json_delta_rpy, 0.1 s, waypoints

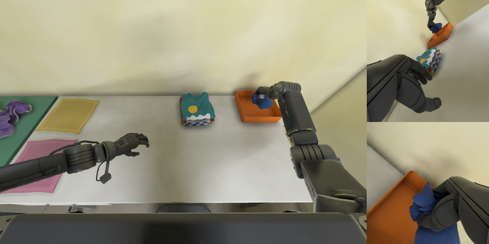R 661 -403 881, 9 0 -100, 100 0 9, 12, tips 11 22 105, 18 47 106, 3 48 106, -11 41 102, -24 42 92. L 353 164 919, 21 -27 -94, -60 72 -34, 36, tips 13 -15 104, 18 -63 105, 3 -64 105, -11 -64 102, -23 -65 92. Base. Head 0 54. Camera 126 0 1422, 58 0 -81, 0 -100 0

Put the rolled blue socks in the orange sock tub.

{"right": {"position": {"x": 1.1, "y": 0.9, "z": -20.8}, "rotation": {"roll": -0.4, "pitch": 0.3, "yaw": 0.4}, "grip": 0.02, "thumb": {"thumb_x": 1.5, "thumb_y": 4.7, "thumb_z": -0.7}, "index": {"index_x": -0.3, "index_y": -2.6, "index_z": -0.8}, "middle": {"middle_x": 0.1, "middle_y": -1.9, "middle_z": -0.8}, "ring": {"ring_x": 0.1, "ring_y": -0.4, "ring_z": -0.1}, "little": {"little_x": 0.2, "little_y": -0.1, "little_z": 0.0}}, "left": {"position": {"x": -0.1, "y": -0.2, "z": 0.0}, "thumb": {"thumb_x": 0.1, "thumb_y": 0.8, "thumb_z": -0.1}, "index": {"index_x": 0.5, "index_y": -0.9, "index_z": -0.5}, "middle": {"middle_x": -0.1, "middle_y": -0.3, "middle_z": -0.2}, "little": {"little_x": 0.0, "little_y": 0.4, "little_z": 0.5}}, "base": {"forward": -0.1, "left": 0.2, "turn_left": 0.0}, "head": {"pan": 0.2, "tilt": -0.3}}
